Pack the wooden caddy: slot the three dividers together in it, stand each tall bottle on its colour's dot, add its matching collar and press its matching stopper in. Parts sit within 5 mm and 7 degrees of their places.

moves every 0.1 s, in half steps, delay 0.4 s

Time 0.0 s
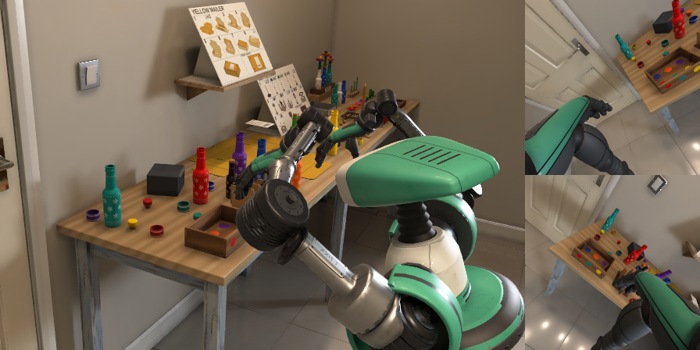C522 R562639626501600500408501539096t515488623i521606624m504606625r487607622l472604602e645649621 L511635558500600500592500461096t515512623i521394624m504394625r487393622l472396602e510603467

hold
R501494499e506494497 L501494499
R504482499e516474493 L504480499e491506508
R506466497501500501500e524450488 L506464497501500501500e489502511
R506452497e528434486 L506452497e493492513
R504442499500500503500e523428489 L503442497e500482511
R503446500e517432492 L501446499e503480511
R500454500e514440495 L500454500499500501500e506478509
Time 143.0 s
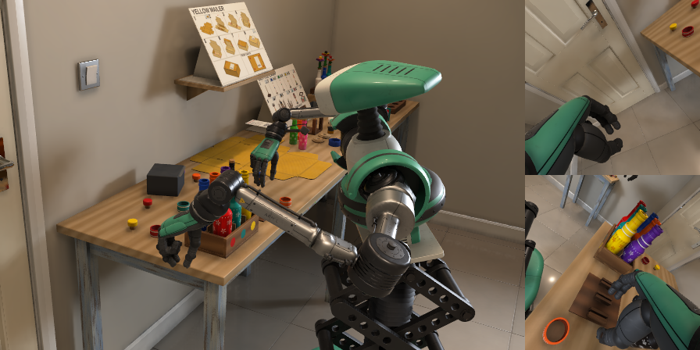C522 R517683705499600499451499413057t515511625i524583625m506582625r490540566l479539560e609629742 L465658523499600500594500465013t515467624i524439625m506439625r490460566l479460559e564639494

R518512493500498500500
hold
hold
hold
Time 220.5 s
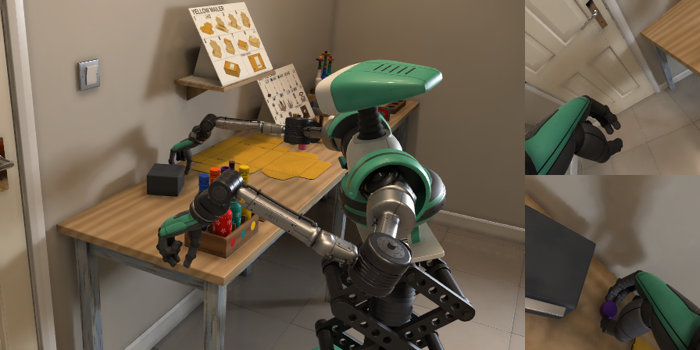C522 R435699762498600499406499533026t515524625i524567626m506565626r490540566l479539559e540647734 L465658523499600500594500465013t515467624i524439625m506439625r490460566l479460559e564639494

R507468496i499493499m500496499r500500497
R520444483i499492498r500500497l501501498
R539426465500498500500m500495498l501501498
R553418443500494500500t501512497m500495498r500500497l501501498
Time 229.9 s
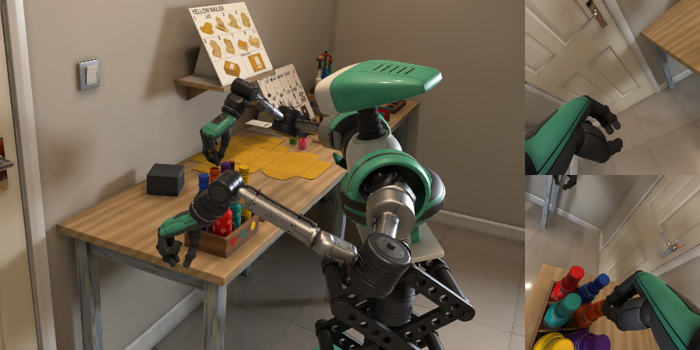C522 R475646645500600498424499435000t515544623i524550625m505549624r490543556l478542551e529638726 L465658523499600499594500465013t515467624i524439625m506439625r490460566l479460559e564639494

R500502500r500499504
R500512500i499498499r500499503l501499503e504498504
R500524500m500499499
R501528501
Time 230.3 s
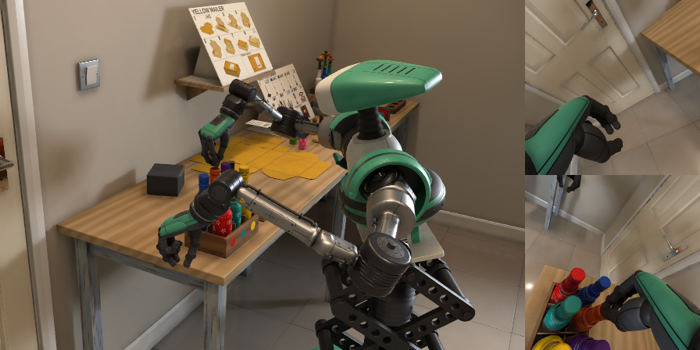C522 R475646645500600497425498434000t515542624i524550626m506550625r490543557l478542551e529638726 L465658523499600500594500465013t515467624i524439625m506439625r490460566l479460559e564639494

R501534501t501506499i499497499m501497499r500500501
R499536501t502513496i498495498m500495498
R499538501t502517494i498492497m500493497r500500498l500500499
R497528503l500500498
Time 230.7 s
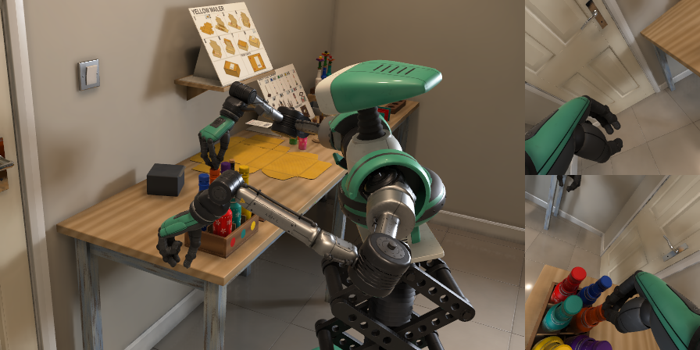C522 R475647644499600497425497434000t515541624i524549625m505550624r490542560l479541554e530638727 L466658523499600500594501465013t515467624i524439625m506439625r490460566l479460559e564639494

R497518503r500501497
R497504500i497493497r500501498l500501498
R499490499
R492484486t501514494i497494497r500501499
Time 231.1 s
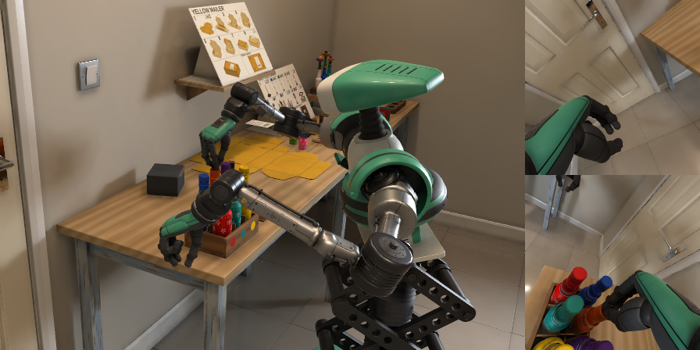C522 R475647644498600496424496435000t515544624i524549625m506549625r490542559l478541553e530639728 L466658523499600500594501465013t515467624i524439625m506439625r490460566l479460559e564639494

R485482470t501513495
R479490453t502514494i498493497
R474496444i498492497m499493496
R475504449r500500499
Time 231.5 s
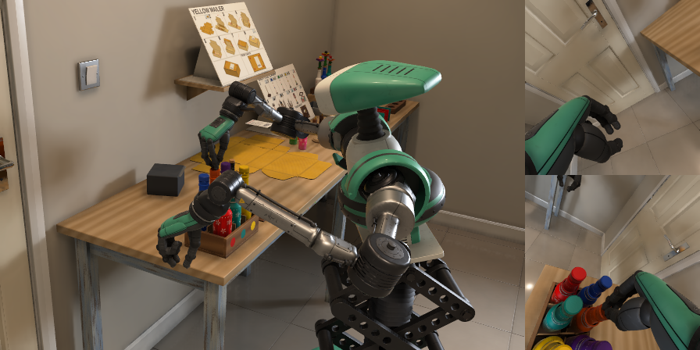C522 R474646644500600497424498435000t515544624i524550625m507549625r490543557l478542551e528638726 L465658523499600500594500465013t515467624i524439625m506439625r490460566l479460559e564639494

R482508462
R490506479
Rt501511496i498494497m499495497r500501499l500501499
Rt500502499i499499499m499500499r499501498l500501498
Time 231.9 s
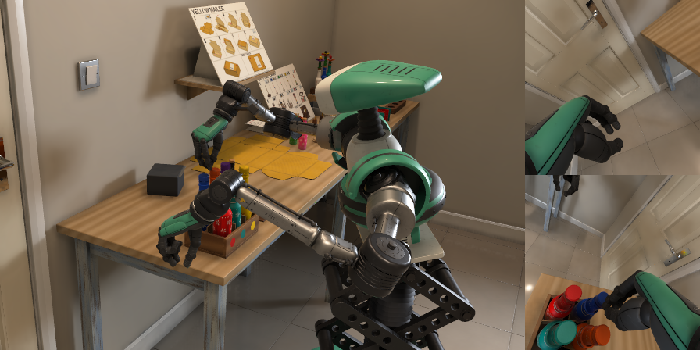C522 R470645634500600497425499434000t515544623i524550625m507549625r490543556l478542551e521637717 L465658523499600499594500465013t515467624i524439625m506439625r490460566l479460559e564639494

Rt500500499m499500500r500500501l501500500
Ri500499500r500498503l501499502
R501506501t501501499r500498504l501498504
R503516500r500499503
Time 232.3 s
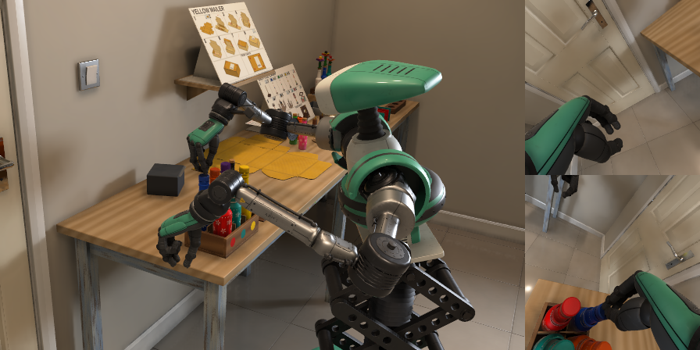C522 R468646631500600497424498434000t515544624i524550625m506549625r490544556l478542551e520637715 L465658523499600500594500465013t515467624i524439625m506439625r490460566l479460559e564639494

R503526500
R500530500r500500501l500500501
R500538503e507508507
R497540503t501509497i499497499m500498499
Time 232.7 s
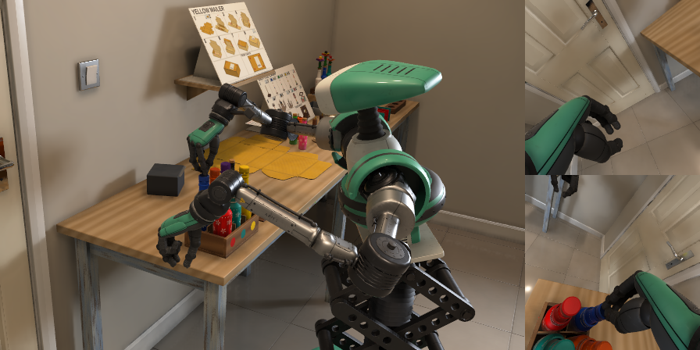C522 R468647631500600497424498435000t515542623i524550625m505550625r490542559l479541553e520638716 L465658523499600500594500465013t515467624i524439625m506439625r490460566l479460559e564639494

R499534504t502515494i498494497m500495497r500500499
R497524503t502517495i497493497m500494497r500500498l500501498
R497510503t502516495r500501497
R499496504
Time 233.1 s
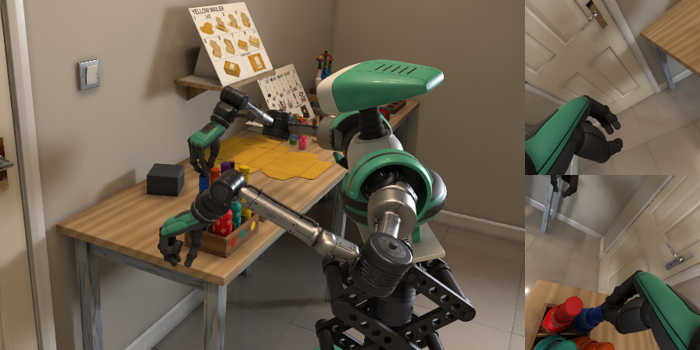C522 R469647631498600496424496435000t515541623i524549625m505549624r490542560l478541554e521638716 L466657523499600500594501465013t515467624i524439625m506439625r490460566l479460559e564639494

R509488497r500501498l500500498
R523482489t502514494
R543484478
R556492474
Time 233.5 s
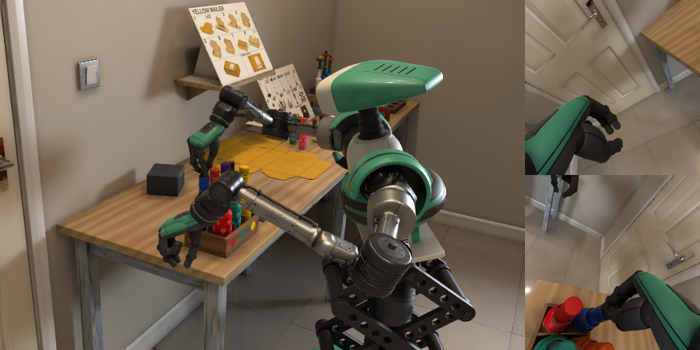C522 R468647631500600497424498434000t515544623i523549625m506549625r490543557l478541552e520638716 L465658523499600500594500465013t515467624i524439625m506439625r490460566l479460559e564639494

R556500471
R547506477l501501500
R531508483
R516504493t501510496i498494497m500495497r499501499l500501499
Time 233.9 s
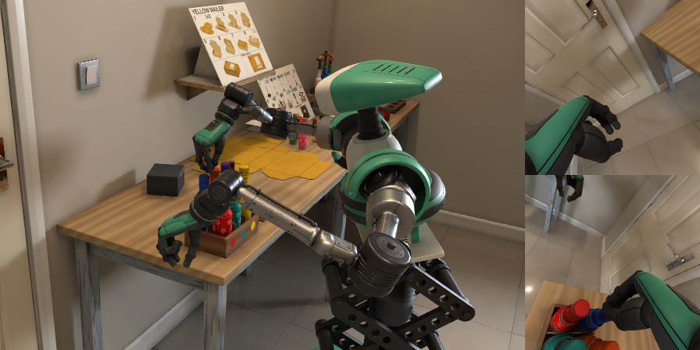C522 R476645627500600497425498434000t515545623i523550625m506549625r490543556l478541551e520636715 L465658523499600500594500465013t515467624i524439625m506439625r490460566l479460559e564639494

Rt500501499i500498499m500499500r499501498
Rt500500499i500499499m500501500r500500501l500499501
Rt500500499i500499500r500498503l501499503
R500502500r500498504l501498503
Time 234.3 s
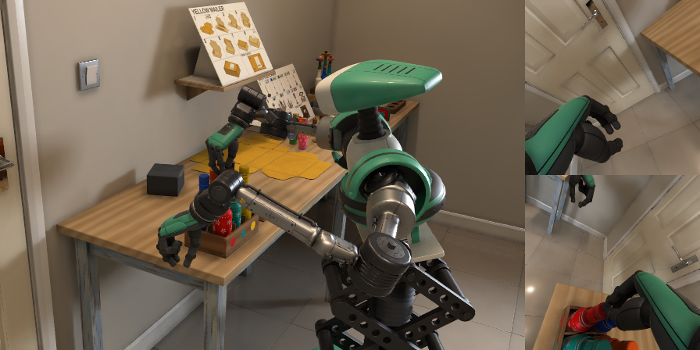C522 R482646624500600497425498434000t515545623i523550625m506549625r490543556l478542551e519637714 L465658523499600500594500465013t515467624i524439625m506439625r490460566l479460559e564639494

R500512500m500499500l501499503
R500524500r500499502
R500530500i500498499
R501534501r500500501
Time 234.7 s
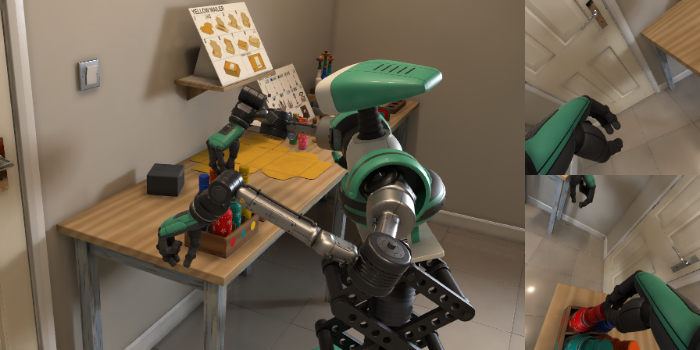C522 R482646624500600497425498434000t515543623i524551626m506550625r490542558l478541553e519637714 L465658523499600500594500465013t515467624i524439625m506439625r490460566l479460559e564639494

R500538503t501505498i500499499m500499499l501500501
Rt501512496i499495498m500496498
R499528501t502516494i498493497m499494497r500501498l500500499
R500518503t502516495m500494497l500500498
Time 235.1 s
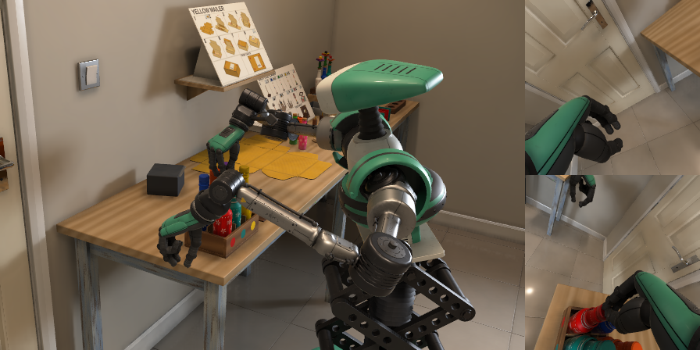C522 R482647623499600496424497435000t515542623i524549625m506549624r490541560l478540554e520638715 L466658523499600500594501465013t515467624i524439625m506439625r490460566l479460559e564639494

R500504503r500501497e497490497
R503490506r500501497l500501498
R512484527
R525482551
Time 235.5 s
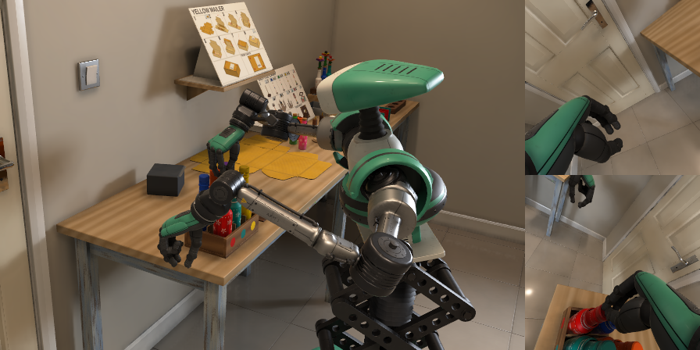C522 R482648623499600496424497435000t515544623i524548624m505548624r490542559l478540554e520638715 L466658523499600500594500465013t515467624i524439625m506439625r490460566l479460559e564639494

R533492566i497492497l500501499
R530502563
R518506538501500499500
R505504514
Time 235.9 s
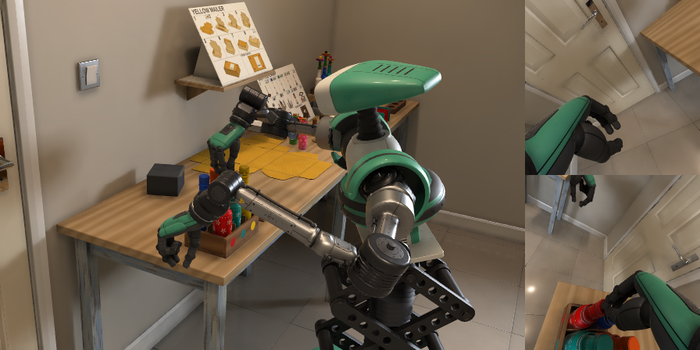C522 R484645628500600497425498434000t516545623i525550625m506549624r490543556l478541552e522637719 L465658523499600500594500465013t515467624i524439625m506439625r490460566l479460559e564639494

hold
Rt500505498i498496499m499498499r500501498l500501498
Rt500499499i499499499m499501500r500500499l501500500
R501506501r500499501l501499502
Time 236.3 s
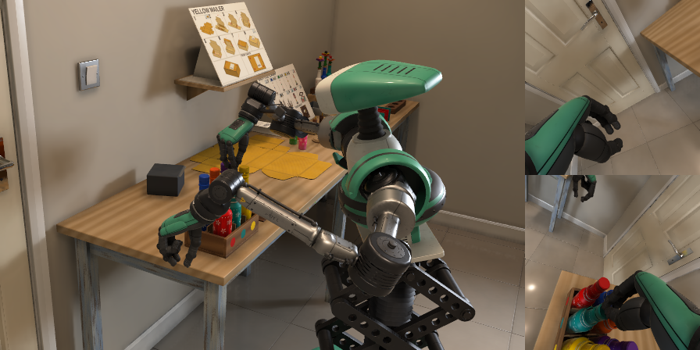C522 R489646637500600497424498435000t516545623i525550625m506549624r490543556l478542551e528637726 L465658523499600500594500465013t515467624i524439625m506439625r490460566l479460559e564639494

R500516500i499499499r500498504l501498503
R500526500l501498503
R500530500r500499503
R501534501t502508497i500499499m500498499l500500502
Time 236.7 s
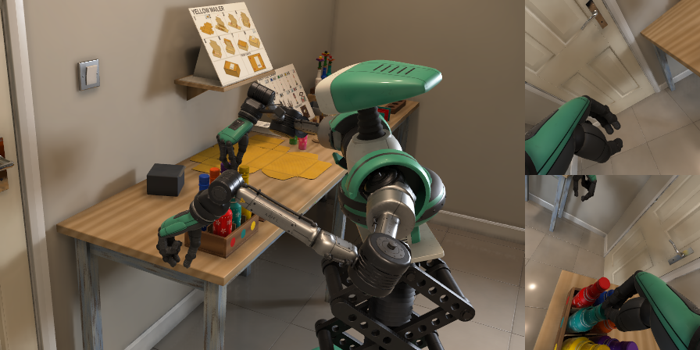C522 R489646637500600498424499434000t515542623i524549625m506550624r490543556l478542551e528638726 L465658523499600500594500465013t515467624i524439625m506439625r490460566l479460559e564639494

R499536501t502515495i499495498m500495498r500501500l500501500
R497532500t502516494i498495497m500494497r500501498l500501499
R497522500t502515495l500501498
R497508500t502515495r500501497l500501498
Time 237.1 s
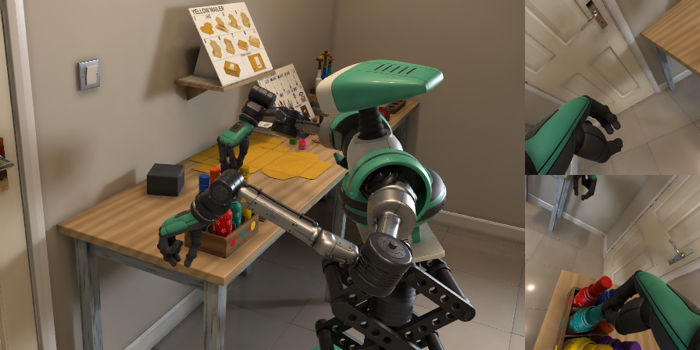C522 R489648637499600497424497435000t515541623i523548625m505549624r490541560l479540554e529639727 L466657523499600500594501465013t515467624i524439625m506439625r490460566l479460559e564639494

R497494500i498495497m500494497
R503486509l500500499
R512482524
R523484541i499494497
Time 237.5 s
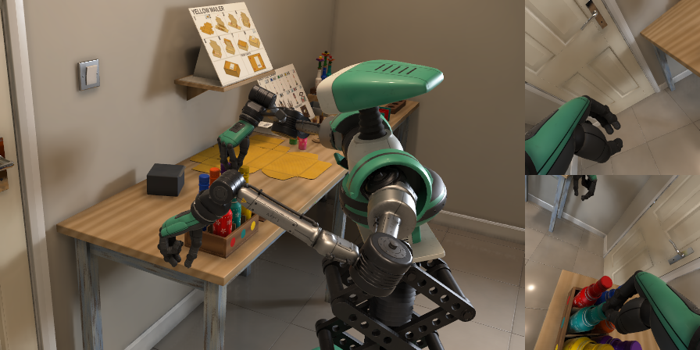C522 R489648637500600497424498434000t514543623i523547625m506548624r490542558l478542552e529639726 L466658523499600500594500465013t515467624i524439625m506439625r490460566l479460559e564639494

R529492556i499494497e555490547
R530500557
R525506548t502514495i498495498m499494497
R517506531
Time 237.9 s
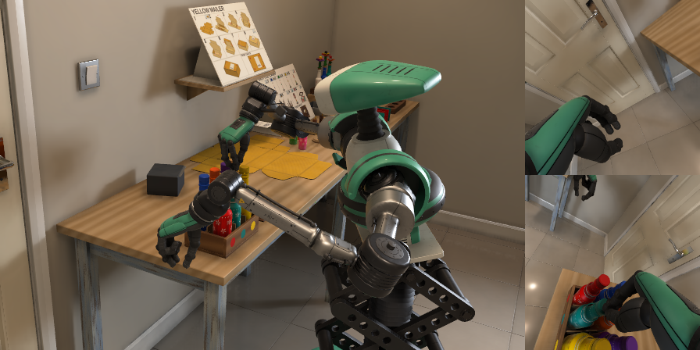C522 R491645641500600498424499435000t515543623i523547625m507549624r490543556l478542551e532638729 L465658523499600500594500465013t515467624i524439625m506439625r490460566l479460559e564639494

R508504514t501506498i499499499m499498499r499501498l500501498
Rt500501499i500502500m499501500r499500500l501500500
Ri501502500r500499503l501499502
R500500500m499500500r500498504l501498504
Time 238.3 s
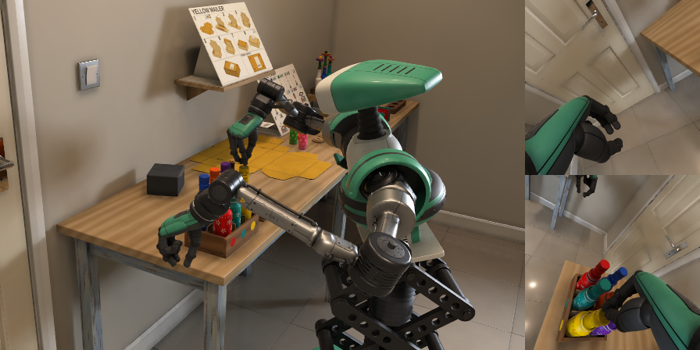C522 R496646651500600498424498435000t515543623i523548625m507549624r490543556l478542551e543636737 L465658523499600500594500465013t515467624i524439625m506439625r490460566l479460559e564639494

R500502500r500499503
R500512500r500499502
R500524500t500502499
R501530501l501500501
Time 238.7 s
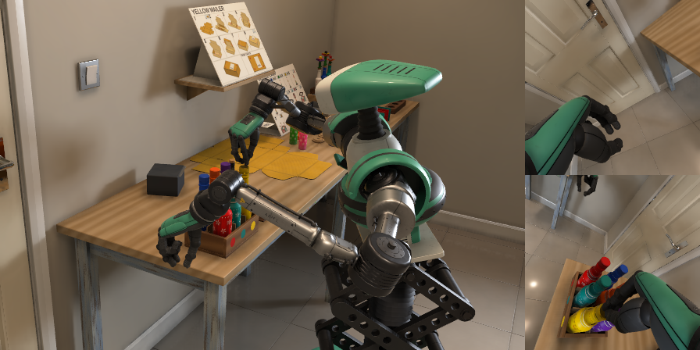C522 R496646651500600498424499434000t514542623i524548625m506550625r490542558l478541553e543636738 L465658523499600500594500465013t515467624i524439625m506439625r490460566l479460559e564639494

R501534501t501505499i500501500m500499500r500500501
R499536501t502512496i499498498m500496498r500501500
R499536501t502516494i498495497m500494497r500501498l500501498
R497528503
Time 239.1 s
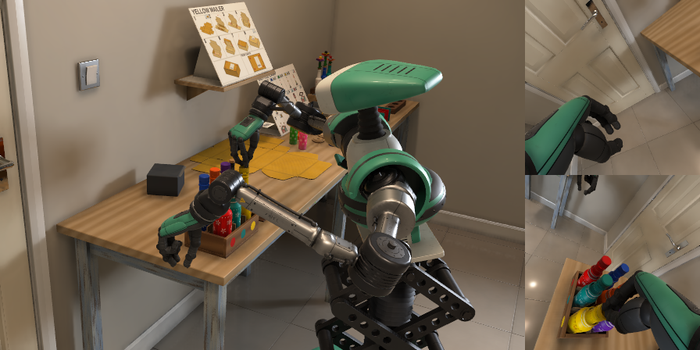C522 R496648651499600498424498435000t514541623i524548625m505549624r490541560l478540554e545637738 L466658523499600500594501465013t515467624i524439625m506439625r490460566l479460559e564639494

R496516501m500494497r500501497
R496502501t503515495l500501498
R497490500r500501498
R500488500
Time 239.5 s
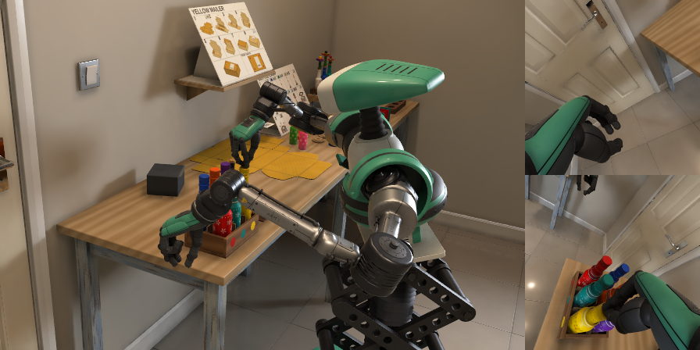C522 R497648651499600498424497435000t514543622i523547625m505549624r490542559l478541553e545637738 L466658523499600500594501465013t515467624i524439625m506439625r490460566l479460559e564639494

Rm500493497
hold
Rt502513495m500494497
Rt502511496i498497498m500495497
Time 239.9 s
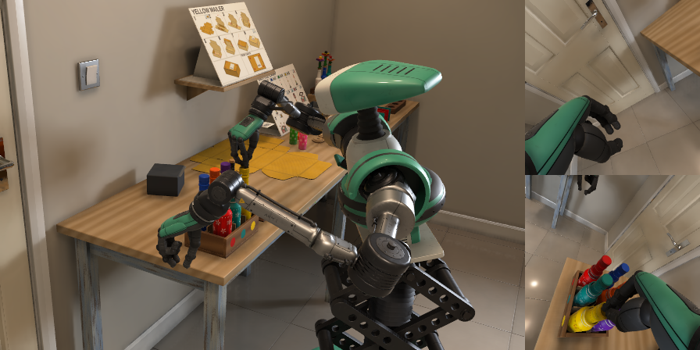C522 R496647651500600498424499434000t514544623i523547625m505549624r490543557l478542551e543637738 L465658523499600500594500465013t515467624i524439625m506439625r490460566l479460559e564639494

hold
Rt502512496
Rt501505498i501500500m499498499r499501498l500501498
Rt500501499i502502500m499500500r499500500l501500500
R493496498t500499499i502504501m499502500r500499501l501499501
R475488494t500487502i504515503m500514503r500499502l501498503
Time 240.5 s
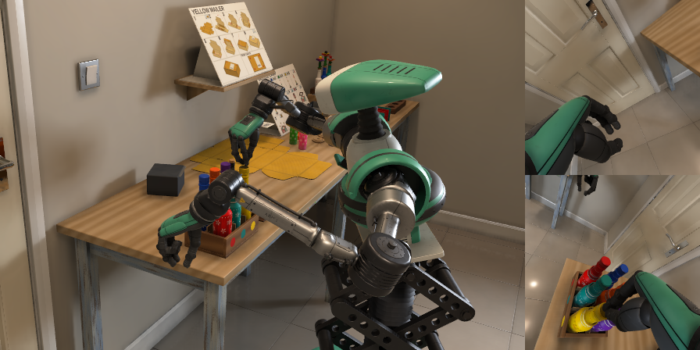C522 R496646651500600498424499434000t514543624i523548625m506550625r490543556l478542551e543637738 L465658523499600500594500465013t515467624i524439625m506439625r490460566l479460559e564639494

R451476487t500471502i503532504m501529503r500499505l501498506
R423464478t500463501i501540501m500531501r500498505l501498506
R404454473t500472499i501533499m500527498r500499504l500499503
R396450470i498517497l500500502e430476437
R403452472t501495499i498505497r500500502l500500502
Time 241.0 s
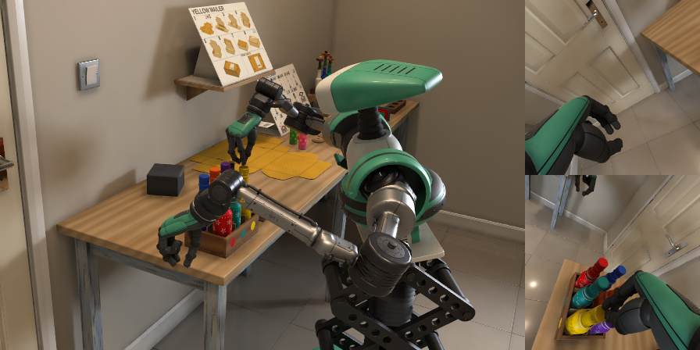C522 R491644650500600498424499435015t514531625i526559628m506563628r490542558l479540553e539637735 L465658523499600499594500465013t515467624i524439625m506439625r490460566l479460559e564639494

R423462478
R448474487t501501500m500500499r500500502
R475486494r500500502l500500501
Rt500501500
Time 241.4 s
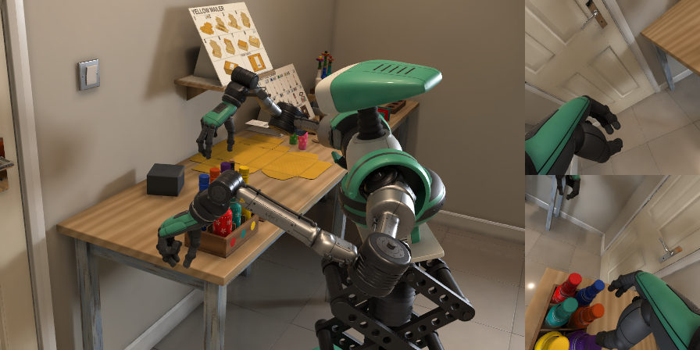C522 R472634645501600498425499434071t514504624i525590627m506590626r490541563l478539558e525633722 L465658523499600499594500465013t515467624i524439625m506439625r490460566l479460559e564639494

R500500500
Rr500499501
hold
Rl501500500
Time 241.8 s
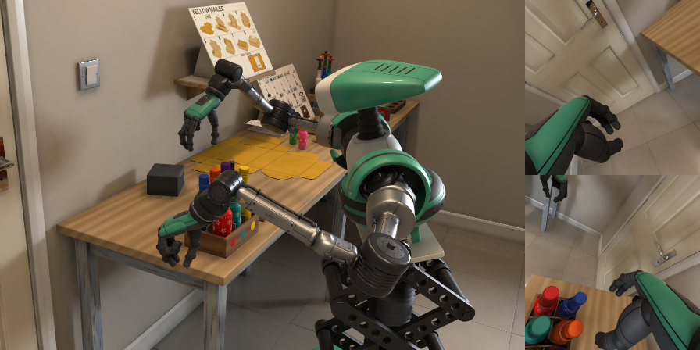C522 R465631643500600498425499434070t515505624i524590625m506590625r490541565l478539559e521631717 L465658523499600500594500465013t515467624i524439625m506439625r490460566l479460559e564639494

hold
hold
hold
hold
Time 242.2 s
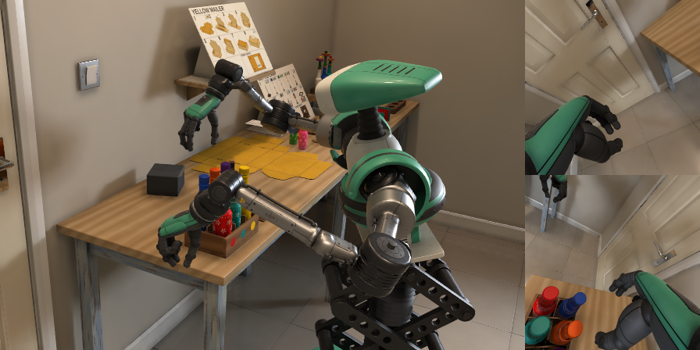C522 R465631643500600498424498434070t515505624i524590625m506590625r490540566l478539560e521631717 L465658523499600500594500465013t515467624i524439625m506439625r490460566l479460559e564639494

hold
hold
hold
hold
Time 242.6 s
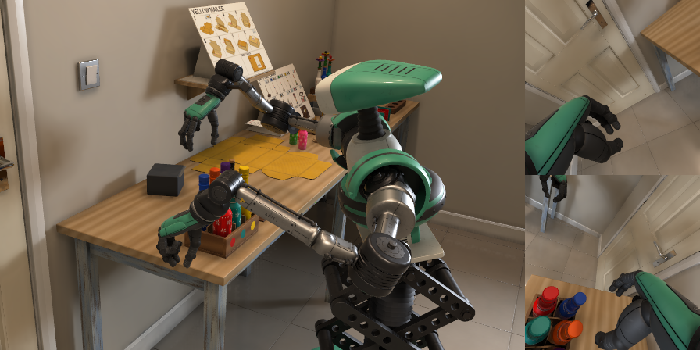C522 R465631643500600497424498434070t515505624i524590625m506590625r490540566l479539560e521631717 L465658523499600500594500465013t515467624i524439625m506439625r490460566l479460559e564639494

done
